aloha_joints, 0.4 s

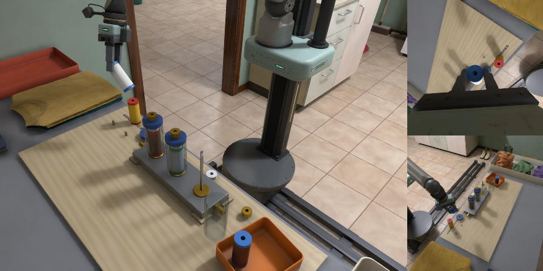R joints 9 49 0 60 14 56 39, 763 -71 245, 30 16 -94, -77 -55 -34, 36. Torso joints 579. Base. Camera 1177 746 688, -54 -56 -63, -72 69 1
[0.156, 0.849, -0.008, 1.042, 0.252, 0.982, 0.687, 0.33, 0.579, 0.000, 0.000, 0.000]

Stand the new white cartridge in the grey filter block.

[0.051, 0.762, -0.053, 1.164, 0.117, 0.816, 0.597, 0.25, 0.579, 0.000, 0.000, 0.000]
